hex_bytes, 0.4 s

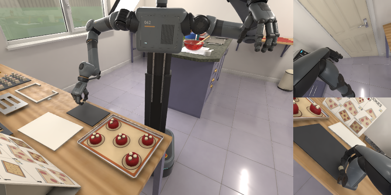R -392 555 807, 1 100 -1, -39 0 -92, 1, tips 17 32 107, 25 56 109, 6 44 67, -13 40 59. L 386 127 593, -2 100 0, -11 0 99, 96, tips 17 13 122, 29 -106 123, 6 -107 125, -18 -107 121. Base. Camera 572, 1 53 85, 100 -2 0

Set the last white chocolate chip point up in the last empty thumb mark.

A9F8C3612800800800FFF8008008008008008008008017E18008077F4800800800800800800000800800800800800800800800800800800800800800800
